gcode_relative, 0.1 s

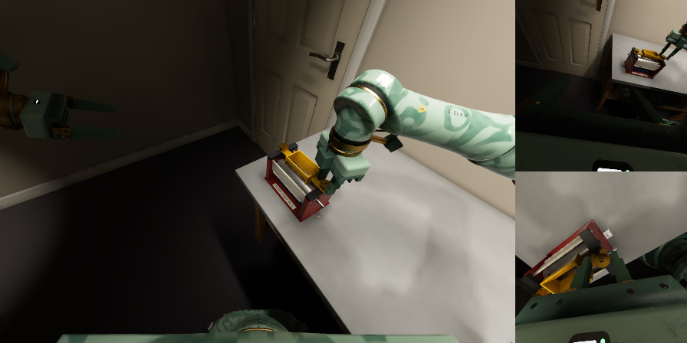R 431 -170 141, 0 -1 -100, -98 -18 0, 36. L 538 353 250, 46 -77 -44, -86 -52 0, 110. Base. Head 0 50. Camera 178 0 486, 64 0 -77, 0 -100 0

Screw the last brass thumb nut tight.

T1 G91 G1 X0.2 Y-0.4 Z0.3 A0.3 B0.1 C12.8 S35.5
